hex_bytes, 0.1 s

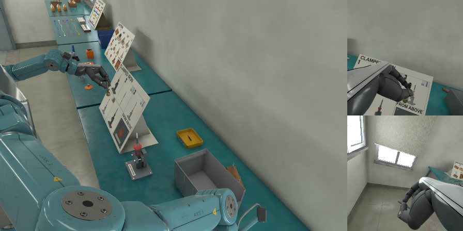R 182 594 196, 36 93 -1, -3 0 -100, 0, tips 18 36 107, 19 53 108, 6 45 63. L -265 493 944, 68 57 -45, -55 0 -84, 0, tips 16 -37 125, 16 -57 126, 7 -44 68. Base. Camera 788, 3 56 83, 100 -5 0

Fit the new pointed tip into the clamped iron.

800800800800800800FFF800800800800800800800800800800800800800800800FE88008008008008008008008008007997F376F
